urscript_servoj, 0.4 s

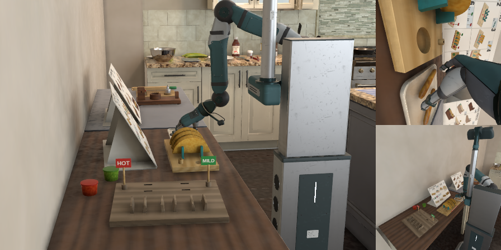R joints -68 58 125 -56 -55, 262 452 36, 62 22 -75, -33 94 0, 69, tips 16 -11 124, 15 104 124, 6 43 75. Torso joints 807. Base. Camera -1795 694 597, 96 -12 -25, -13 -99 -1
servoj([-1.1898, 1.0118, 2.1807, -0.9772, -0.9686])
rq_move(71)
set_thumb([0.016, -0.011, 0.124])
set_index([0.015, 0.104, 0.124])
set_middle([0.006, 0.043, 0.075])
set_torso([0.807])
set_base([0.000, 0.000, 0.0000])

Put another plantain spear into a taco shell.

servoj([-1.1910, 1.0616, 2.1492, -0.9949, -0.9680])
set_middle([0.006, 0.043, 0.074])
set_base([0.000, 0.000, 0.0001])
